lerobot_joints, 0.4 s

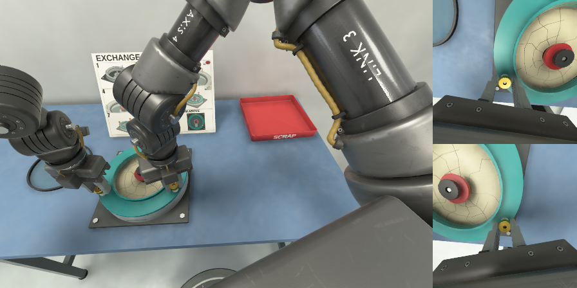R joints 129 -7 -129 118 -36 17 -151, 398 -19 82, 0 0 -100, 0 -100 0, 22. L joints 110 24 -109 117 -73 11 154, 465 168 82, 0 0 -100, -46 -89 0, 32. Torso joints 652. Base. Camera 123 -30 526, 62 -26 -74, -39 -92 0
{"right_j1.pos": 128.6, "right_j2.pos": -6.9, "right_j3.pos": -128.5, "right_j4.pos": 118.2, "right_j5.pos": -36.2, "right_j6.pos": 16.8, "right_j7.pos": -150.7, "right_grip.pos": 20, "left_j1.pos": 109.7, "left_j2.pos": 24.5, "left_j3.pos": -109.1, "left_j4.pos": 116.6, "left_j5.pos": -72.6, "left_j6.pos": 11.3, "left_j7.pos": 153.7, "left_grip.pos": 29, "t1.pos": 652.4, "forward.pos": 0.0, "left.pos": 0.0, "turn_left.pos": 0.0}

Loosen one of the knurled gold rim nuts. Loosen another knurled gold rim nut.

{"right_j1.pos": 128.6, "right_j2.pos": -6.9, "right_j3.pos": -128.6, "right_j4.pos": 118.1, "right_j5.pos": -36.1, "right_j6.pos": 16.8, "right_j7.pos": -151.8, "right_grip.pos": 34, "left_j1.pos": 109.7, "left_j2.pos": 24.5, "left_j3.pos": -109.0, "left_j4.pos": 116.5, "left_j5.pos": -72.7, "left_j6.pos": 11.3, "left_j7.pos": 154.6, "left_grip.pos": 35, "t1.pos": 652.3, "forward.pos": 0.0, "left.pos": 0.0, "turn_left.pos": 0.0}
